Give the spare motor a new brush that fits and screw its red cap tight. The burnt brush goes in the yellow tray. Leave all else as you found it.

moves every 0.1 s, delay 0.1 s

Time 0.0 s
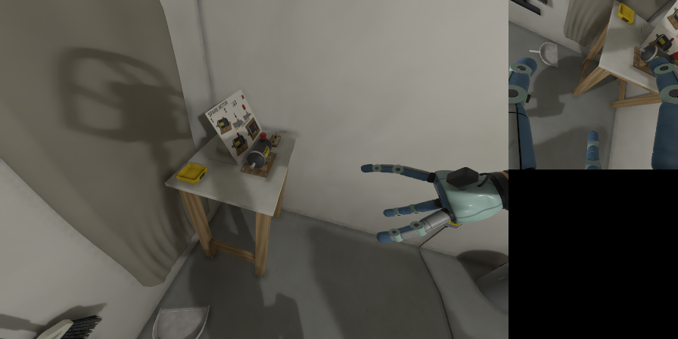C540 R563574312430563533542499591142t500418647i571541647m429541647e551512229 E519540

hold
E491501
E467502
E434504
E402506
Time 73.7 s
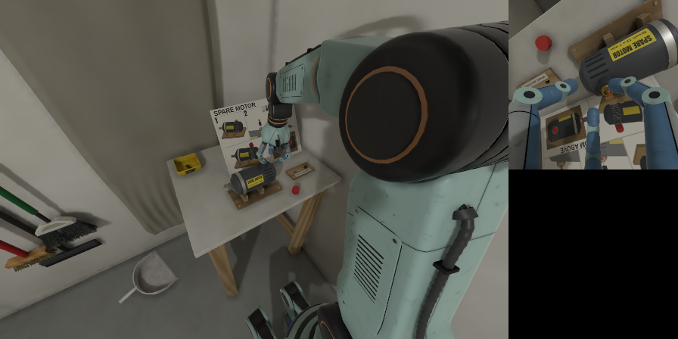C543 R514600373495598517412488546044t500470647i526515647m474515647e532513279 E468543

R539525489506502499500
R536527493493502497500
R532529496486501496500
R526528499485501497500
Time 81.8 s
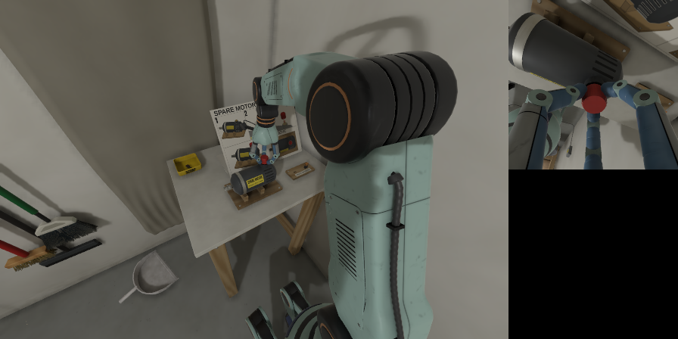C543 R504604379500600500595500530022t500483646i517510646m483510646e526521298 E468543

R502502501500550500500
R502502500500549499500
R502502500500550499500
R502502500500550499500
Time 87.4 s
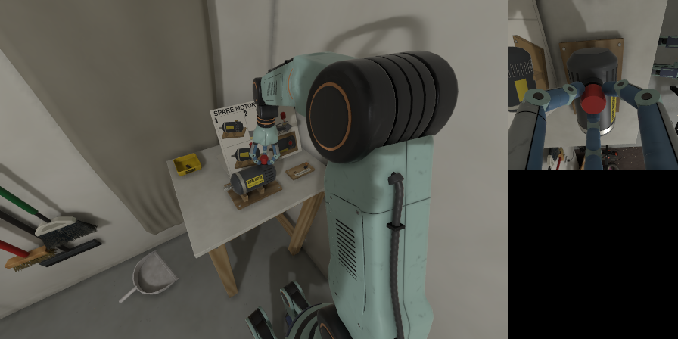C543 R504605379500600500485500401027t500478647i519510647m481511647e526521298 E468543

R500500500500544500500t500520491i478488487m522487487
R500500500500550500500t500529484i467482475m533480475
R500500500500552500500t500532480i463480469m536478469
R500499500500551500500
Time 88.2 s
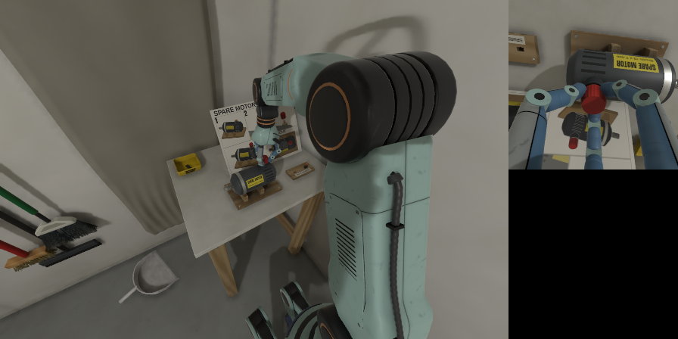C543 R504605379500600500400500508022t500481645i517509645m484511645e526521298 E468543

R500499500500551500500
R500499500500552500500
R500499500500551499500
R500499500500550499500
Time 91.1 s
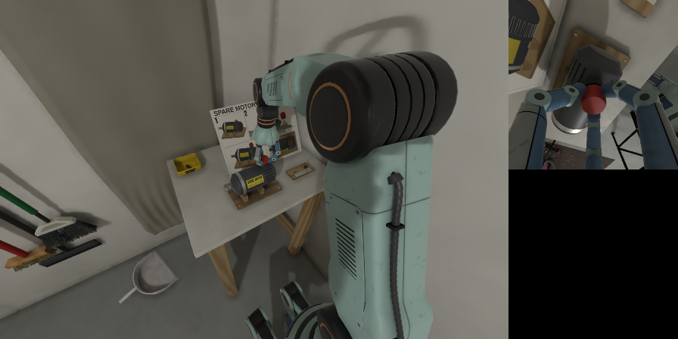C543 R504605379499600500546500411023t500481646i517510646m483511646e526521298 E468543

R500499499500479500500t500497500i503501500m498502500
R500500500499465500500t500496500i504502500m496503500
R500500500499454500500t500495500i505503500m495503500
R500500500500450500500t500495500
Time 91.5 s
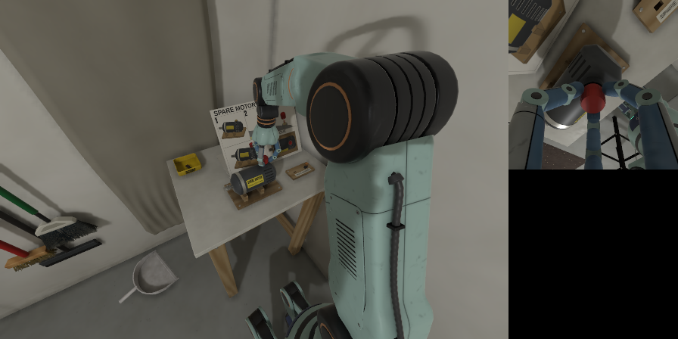C543 R504605379500600499583500444032t500476646i521512646m479513646e526521299 E468543

R500500500500449501500
R500500500500448501500t500499501
R500500500500449500500
R500500500500449500500
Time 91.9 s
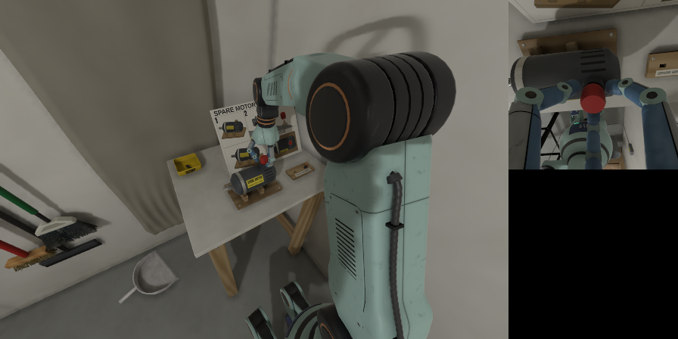C543 R504605379500600500600500509038t500473646i523513646m476514646e526521298 E468543

R500500500500449501500i500501501
R500500500500450501500
R500500500500449500500
R500500500499448500500t500499500
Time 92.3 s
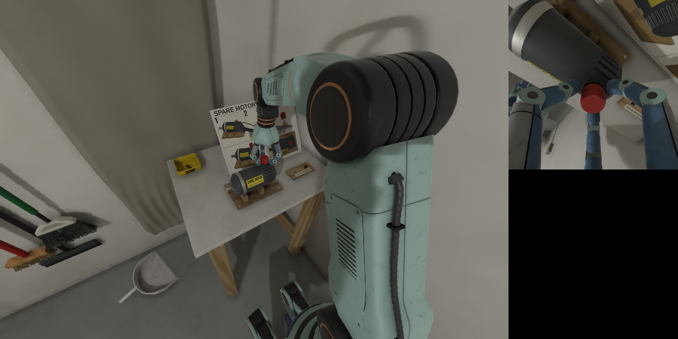C543 R504605379499600500565500576039t500473647i524514647m476514646e526521298 E468543

R500500500499450500500
R500500500500450501500
R500499500500448501500
R500500500500449500500
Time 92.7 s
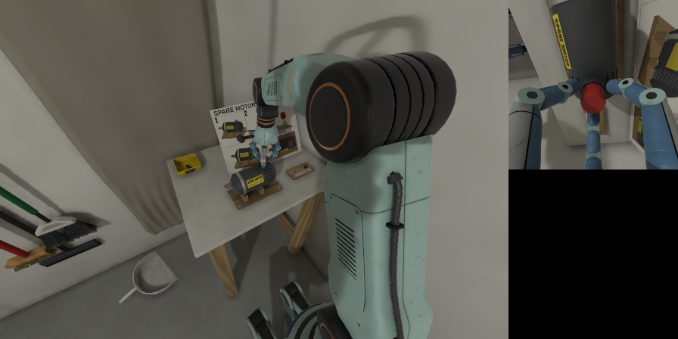C543 R504605379499600500493500600039t500472647i524514647m476514646e526521298 E468543

R500500500500449500500
R500500500500449500500
R500500500500449500500
R500500500499449500500
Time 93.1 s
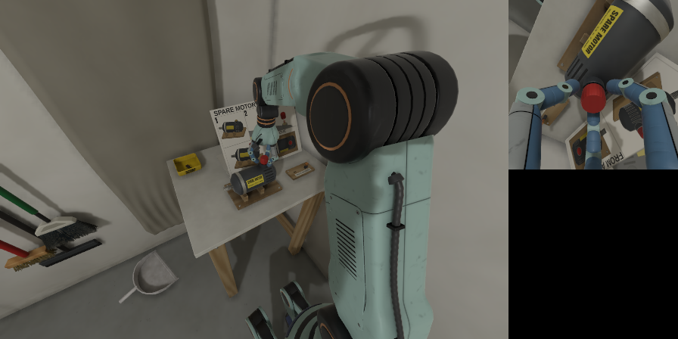C543 R504605379500600500419500558039t500472647i524514647m476514646e526521298 E468543

R500500500499449500500
R500500500500450501500
R500500500500448501500
R500500500500449500500
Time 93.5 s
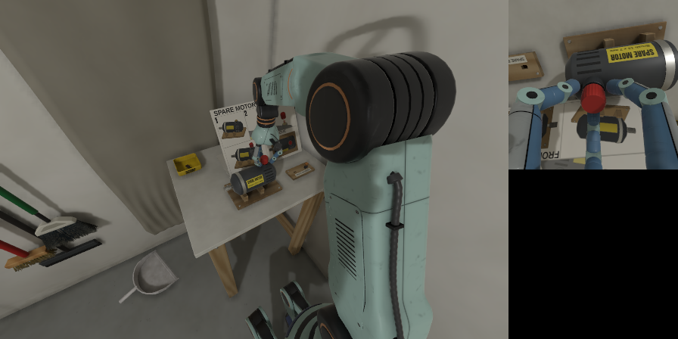C543 R504605379499600500400499494039t500472647i524514647m476514646e526521298 E468543

R500500500500449500500
R500500500500450500500
R500500500500449501500
R500500500500449501500
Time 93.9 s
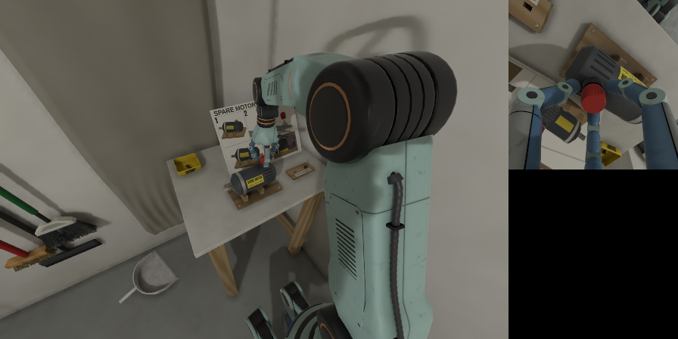C543 R504605379500600500441500419039t500472647i524514647m476514646e526521298 E468543

R500500500500451500500
R500499500500459500500
R500500500500469500500
R500500500500483500500
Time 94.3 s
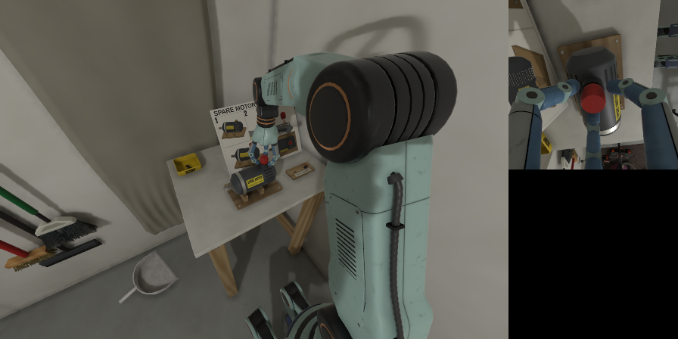C543 R504604379500600500493500400039t500472647i524514647m476514646e526521298 E468543

hold
hold
Rt500506500i495497500m503498501
hold
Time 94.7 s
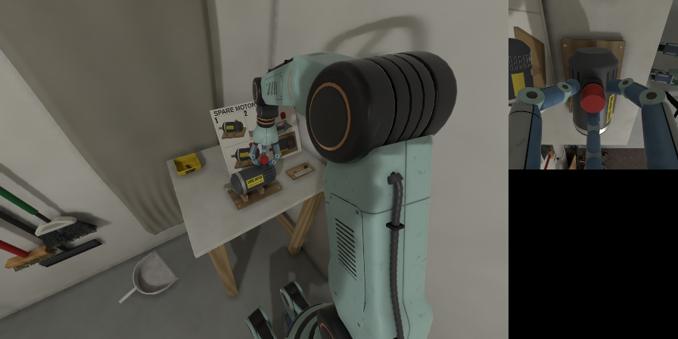C543 R504604379500600500503500400035t500475647i522513647m477514647e526521298 E468543

Rt500506499i495497499m504497500
R500500500500501500500t500506500i495497500m505497500
R500500500500502500500t500505500i495497500m505497500
R500500500500503500500t500500499i500499500m505497500
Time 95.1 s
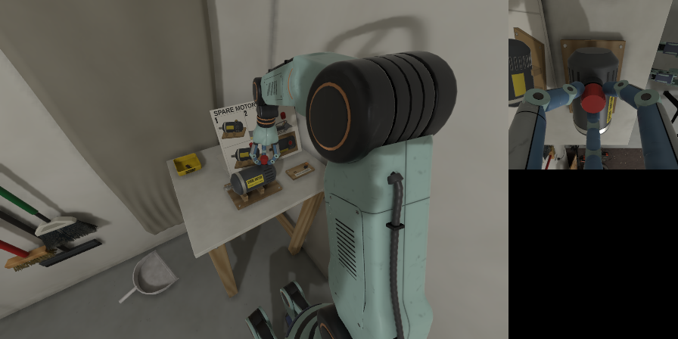C543 R504604379500600500501500400027t500479647i518511648m481511647e526521298 E468543

R500500499500510500500t500507497i491494496m508495496
R500501500500519500500t500520489i476486484m523486485
R500500500500533500500t500526486i469483478m529483479
R500500500500545499500i470484479
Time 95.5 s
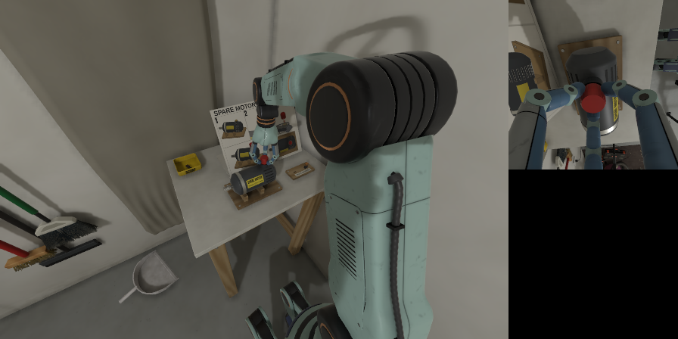C543 R504605379500600500472500404023t500480646i517510646m483510646e526521298 E468543

R500500500500550499500t500526486i469483478m529483479
R500499500500551500500t500528484i467481474m532481475
R500499500501551500500t500531481i464479470m535479471
R500500500501551499500t500532480i462478468m536478469
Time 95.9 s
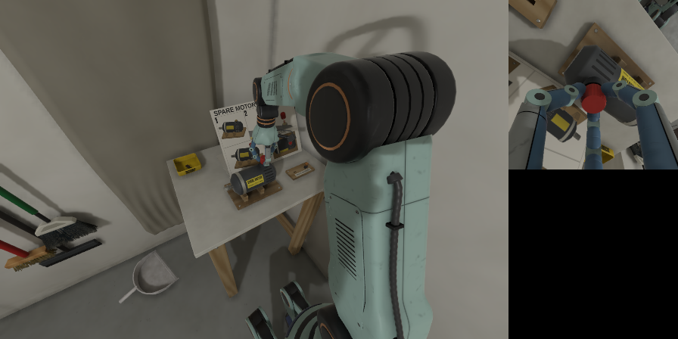C543 R504605379500600500413500451022t500481646i517510646m484510646e526521298 E468543

R500500500500550500500
R500499500500551500500
R500500500500551500500
R500500500500552500500
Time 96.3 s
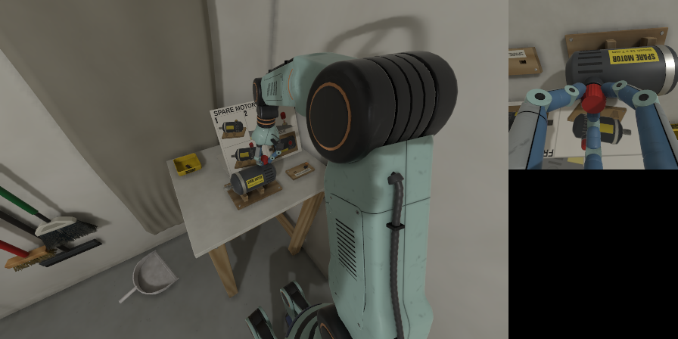C543 R504605379500600500406500534022t500481646i516510646m483510646e526521298 E468543

R500500500500552499500
R500500500500551499500
R500500500500551500500
R500500500500551500500
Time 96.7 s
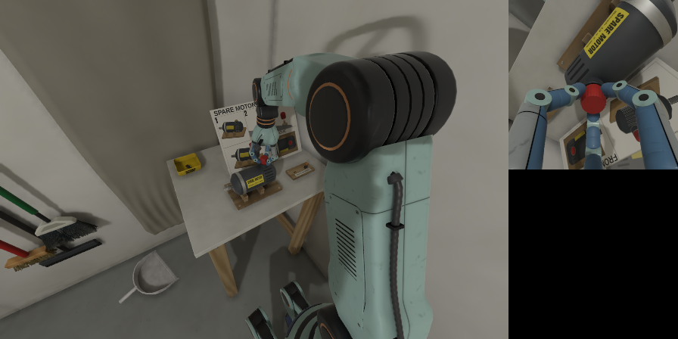C543 R504605379500600500449500586022t500481646i516510646m483510646e526521298 E468543

R500500500500551500500
R500500500500551499500
R500500500500551499500
R500500500501551500500
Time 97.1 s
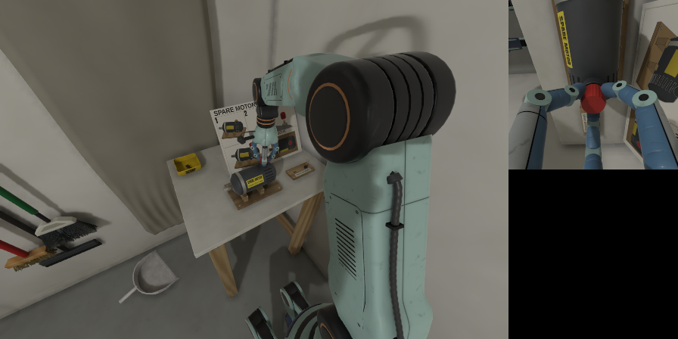C543 R504605379500600500524500597022t500481646i516510646m483510646e526521298 E468543

R500500500501551500500
R500500500500551500500
R500500500500551500500
R501500500500552499500
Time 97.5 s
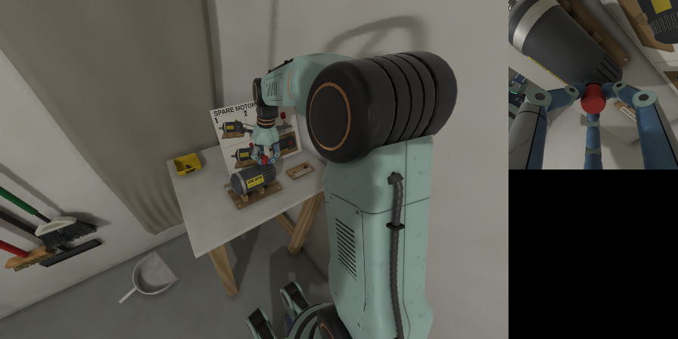C543 R504605379500600500585500552022t500481646i516510646m483510646e526521298 E468543

R500500500500551499500
R500500500500551500500
R501500500500551500500
R500500499500551499500
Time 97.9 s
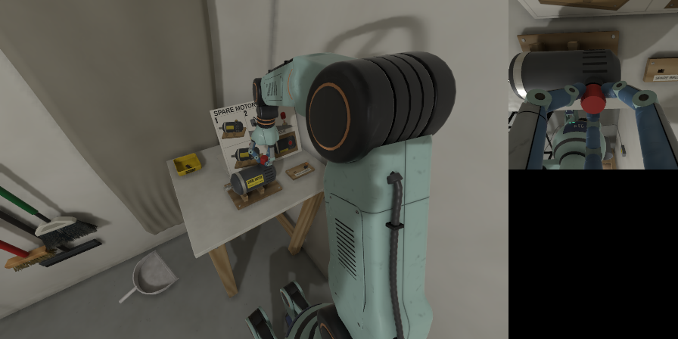C543 R504605379500600500595500468022t500481646i516510646m483510646e526521298 E468543

R500500499500551499500
R500500499500549500500
R500500499500541500500
R500500499500530499500
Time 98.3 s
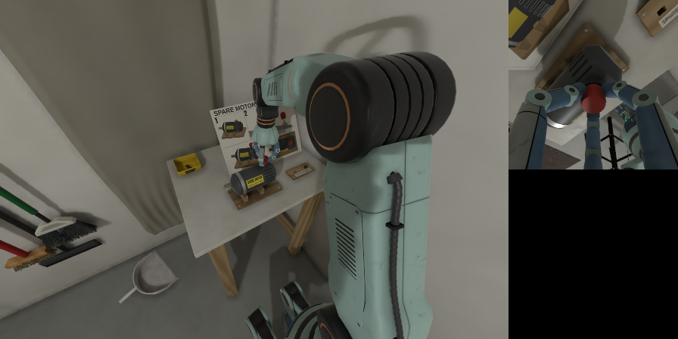C543 R504605379500600500559500420022t500481646i516510646m483510646e526521298 E468543

R500500499500517499500
R500500499500505500500i464477468m537479468
hold
hold
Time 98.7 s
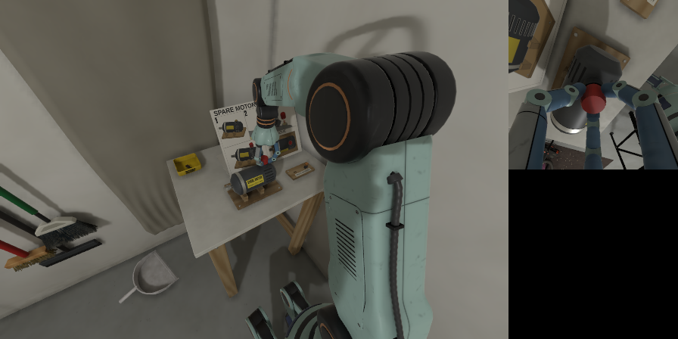C543 R504605379500600500546500411022t500481646i516510646m483510646e526521298 E468543

R500500500500499500500t500517492i479487487m521488487
R500500500500497500500t500501500i499500500m500500501
R500500499500489500500t500498500i502501500m498501500
R500501499500479500500t500496500i503502500m497502500
R500501500500465500500t500494499i506503499m495504499
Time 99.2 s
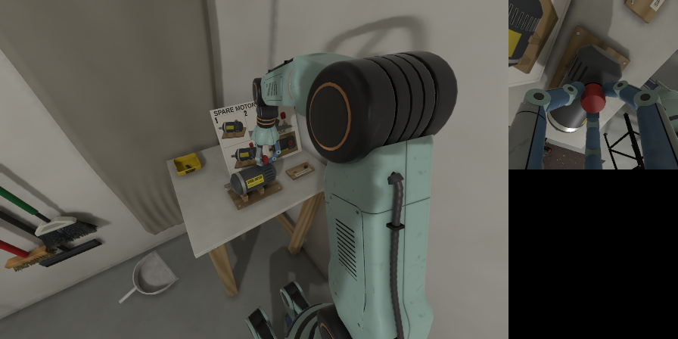C543 R504605379500600500560500420028t500478647i518512647m481511647e526521298 E468543

R500500500500455500500t500493500i506503500
R500500500499450500500t500496500i504502500
R500500500499449500500
R500500500500449501500
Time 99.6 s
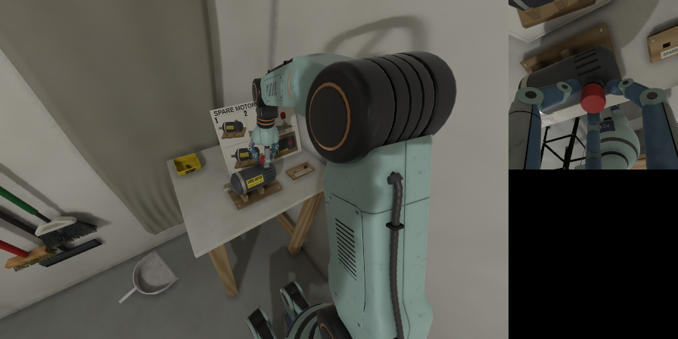C543 R504605379500600500598500481039t500472646i523514646m477514646e526521298 E468543

R500500500500449501500
R500500500500449500500
R500500500499449500500
R500500500499450500500
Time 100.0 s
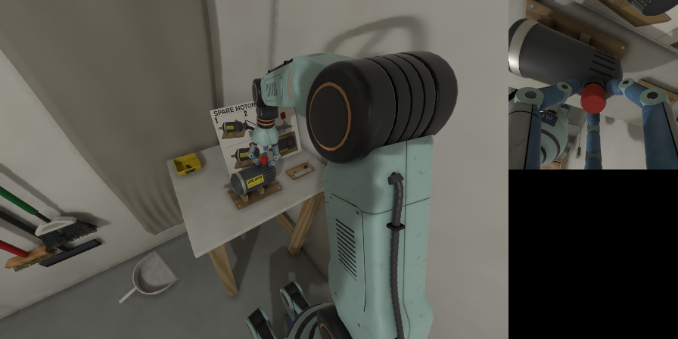C543 R504605379500600500583500555039t500472646i523514646m476514646e526521298 E468543

R500500500500449501500
R500500500500449501500
R500499500500448500500
R500500501499449500500
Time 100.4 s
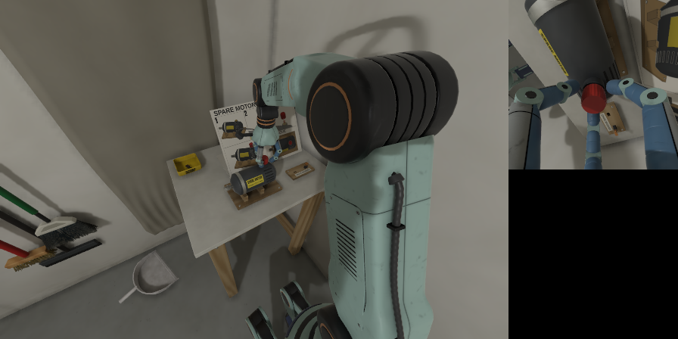C543 R504605379500600500520500598039t500472646i523514646m476514646e526521298 E468543

R500500500499449500500
R500500500500449500500
R500500500500448501500
R500500500499448501500
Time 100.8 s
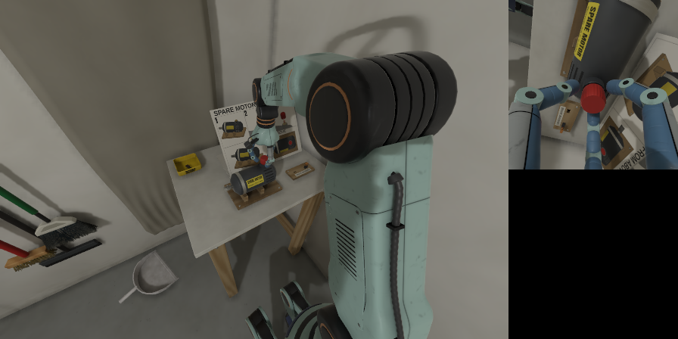C543 R504605379500600500446500584039t500472646i523514646m476514646e526521298 E468543

R500500500500449500500
R500500500500449500500
R500500500500449500500
R500500500500448500500
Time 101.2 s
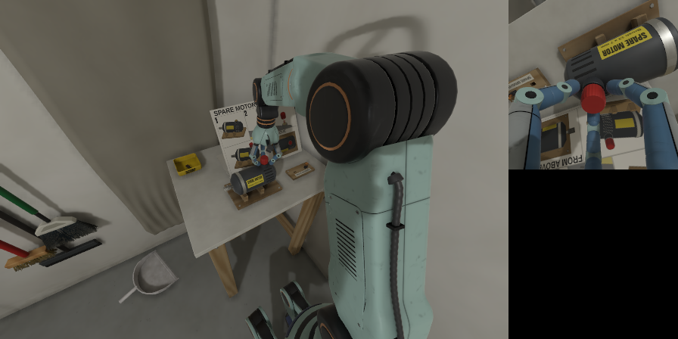C543 R504605379500600500402500522039t500472646i523514646m476514646e526521298 E468543

R500500500500449500500
R500500500499449500500
R500500500499449500500
R500500500500450501500
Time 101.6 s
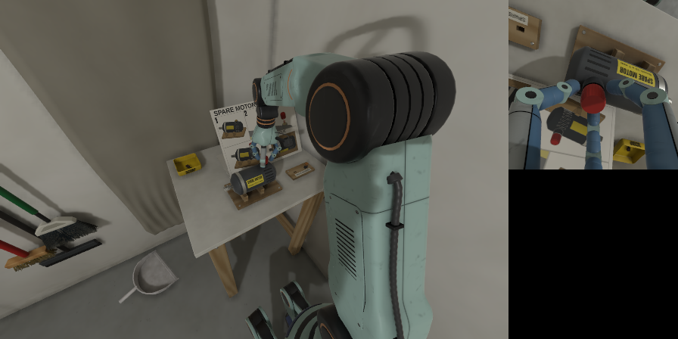C543 R504605379500600500421500439039t500472646i523514646m476514646e526521298 E468543

R500499500500451501500
R500499500500458500500
R500500500500469500500
R500500500500483500500
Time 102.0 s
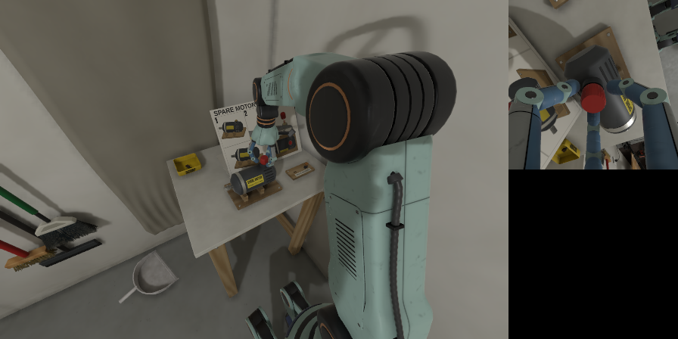C543 R504605379500600500462500407039t500472646i523514646m476514646e526521298 E468543

R500500500
hold
hold
Rt500504500i497497500m503498500
R500500500500501500500
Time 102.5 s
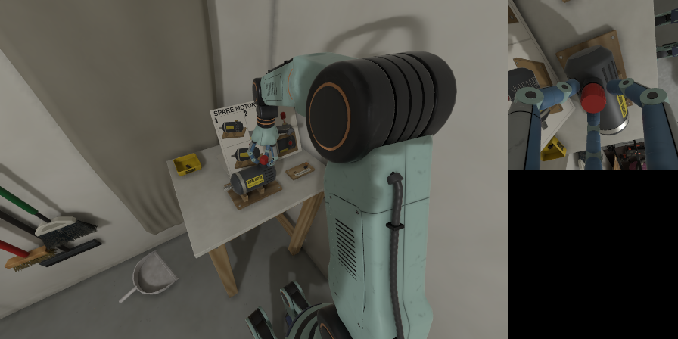C543 R504605379500600500466500406038t500473646i523514646m477514646e526521298 E468543

Rt500504500i496498500
R500500500500501500500t500504500i496498500m503498500
Rt500504500i496498500m503498500
R500500500500503500500t500504500i496498500
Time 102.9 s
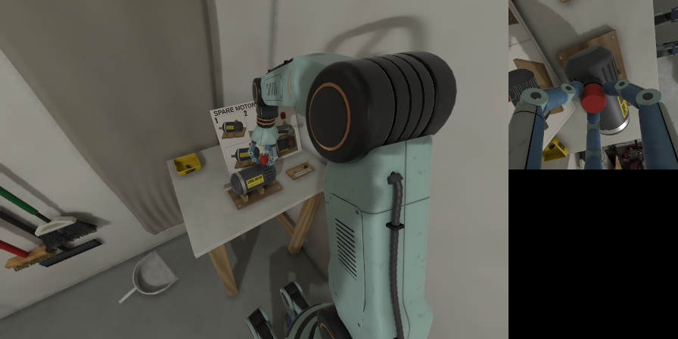C543 R504605379500600500465500406028t500478646i519511646m480512646e526521298 E468543

R500500500500510500500t500499500i501500500m503498500
R500500500500519500500t500499500i501500500m503498500
R500501500500533500500t500507497i491495496m507495497
R500501500500545500500t500518492i478488488m519488489
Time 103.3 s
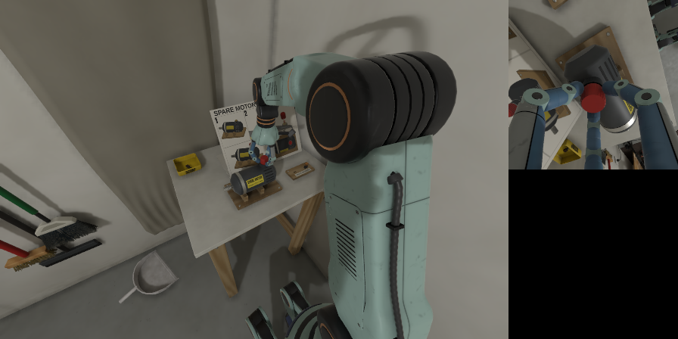C543 R504605379500600500438500421026t500478646i519510646m483511646e526521298 E468543

R500500500500550499500t500522489i473485483m524485484
R500500500500552499500t500524488i471484481m527484481
R500500500501551500500t500526485i469482477m530482477
R500500500501551500500t500528483i466480473m533480474
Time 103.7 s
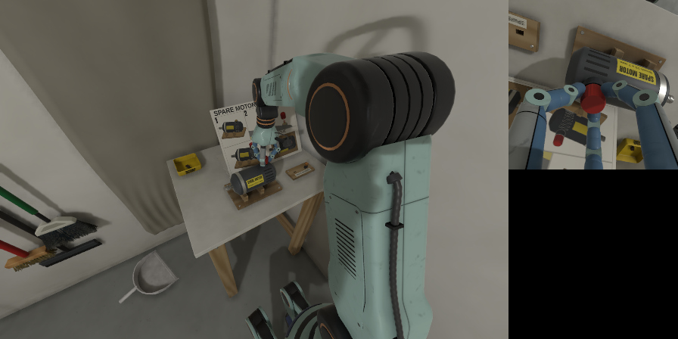C543 R504605379500600500401500486023t500481646i517510646m484511645e526521298 E468543

R500500500500550500500t500531481i463479469m535478470
R500500500500551500500
R500500500500551500500
R500500500500552500500
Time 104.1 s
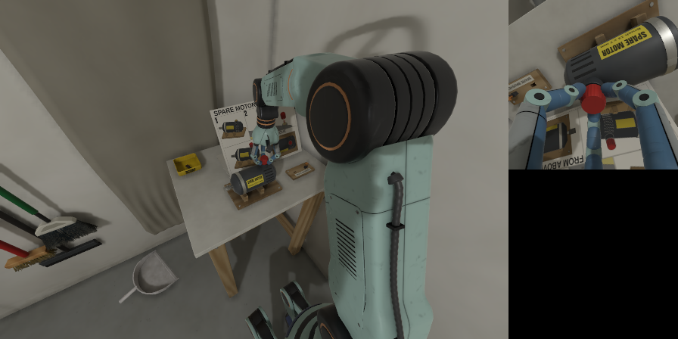C543 R504605379500600500420500559022t500481646i516510646m484511645e526521298 E468543

R500500500500551499500
R500500500500551499500
R500500500500551500500
R500500500501551500500
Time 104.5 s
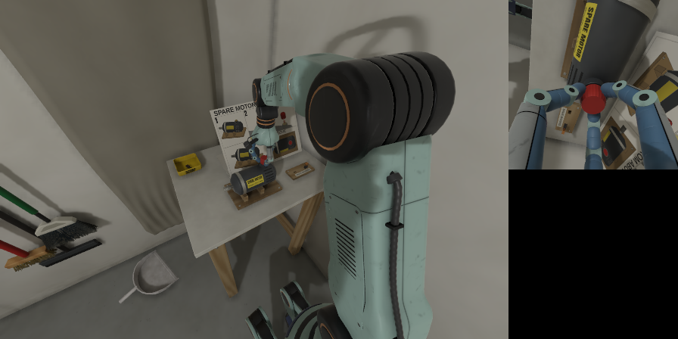C543 R504605379500600500484500599022t500481646i516510646m484511645e526521298 E468543

R500500500501552499500
R500500500500551500500
R500500500500550500500
R500500500500550499500
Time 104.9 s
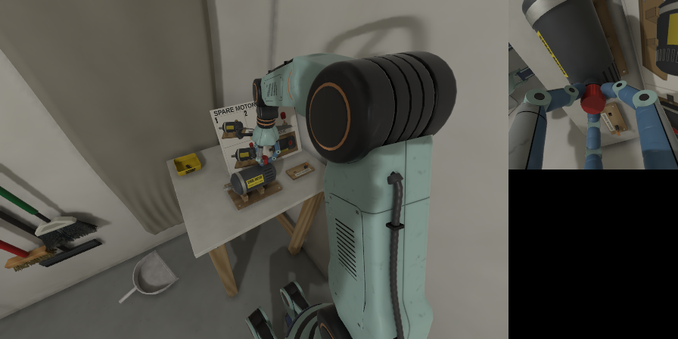C543 R504605379500600500559500581022t500481646i516510646m484511645e526521298 E468543

R500500500500551499500
R500500500500552500500
R500500499501552500500
R500500499501551499500
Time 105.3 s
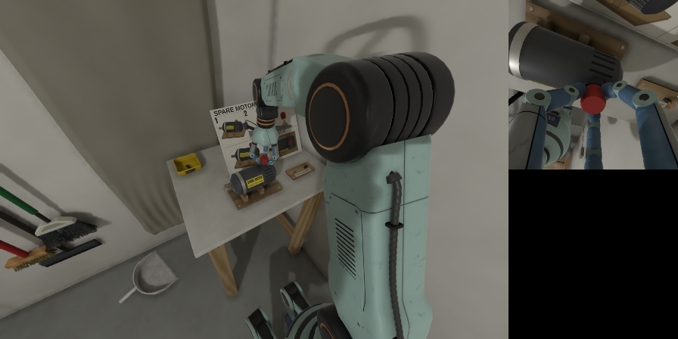C543 R504605379500600500599500516022t500481646i516510646m484511645e526521298 E468543

R500500500500550499500
R500500500500551500500
R500500499500552500500
R500500499500550500500
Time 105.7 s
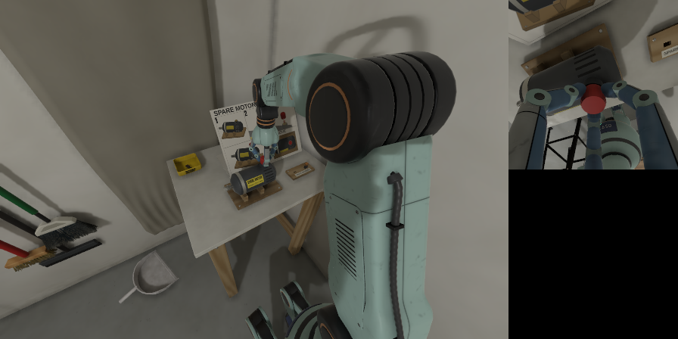C543 R504605379500600500576500435022t500481646i516510646m484511645e526521298 E468543

R500500499500541500500
R500500499500530500500
R500500500500516500500
hold
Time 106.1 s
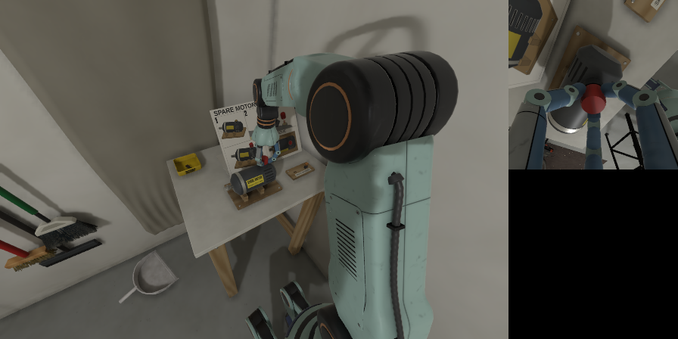C543 R504605379499600500548501412022t500481646i516510646m484511645e526521298 E468543

R500500499500501500500t500528482i466480472m533480473
Rt500523488i472483480m527484481
Rt500523487i471483479m528483480
Rt500519490i476486484m523486485
R500501500499499500500t500507497i491495496m509495496
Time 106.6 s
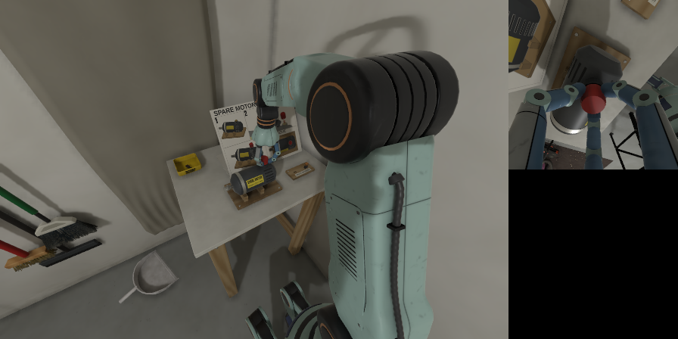C543 R504605379499600500547501412023t500481646i517510646m484511645e526521298 E468543

R500501500499497500500t500499500i501500500m499500500
R500500500500490500500t500497500i502501500m498502500
R500501500500479500500t500496500i504502500m496502500
R500501500500465500500t500494500i506503500m495503500
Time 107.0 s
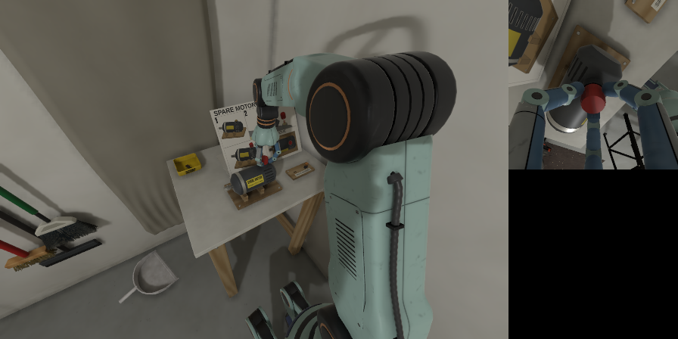C543 R504605379500600500561500421029t500477646i519511646m481512646e526521298 E468543

R500500500500455500500
R500499500500451500500
R500500500500449500500
R500500500500449501500
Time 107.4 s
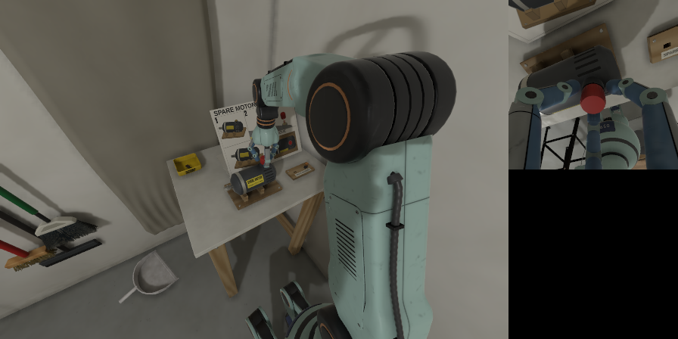C543 R504605379500600500600500491039t500472646i524514646m477514646e526521298 E468543

R500500500499450501500
R500500500499449500500
R500500500500448500500
R500500500500449500500
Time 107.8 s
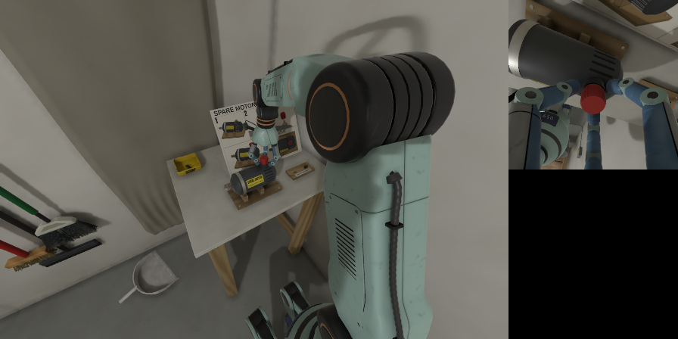C543 R504605379500600500584500555039t500472646i524514646m477514646e526521298 E468543

R500500500500449500500
R500500500499450501500
R500500500499449501500
R500500500500449500500
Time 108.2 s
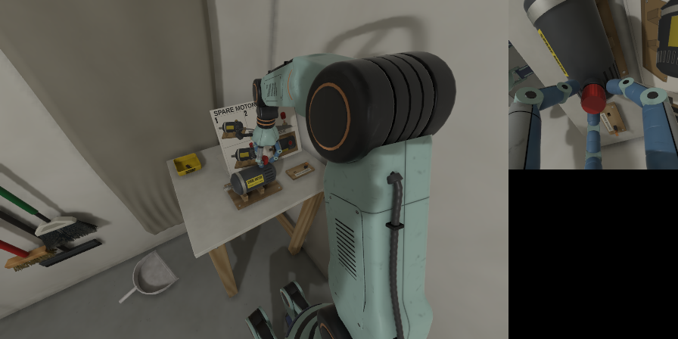C543 R504605379500600500521500598039t500472646i524514646m477514646e526521298 E468543

R500500500500448500500
R500500500500449500500
R500500500500449500500
R500499500499449500500
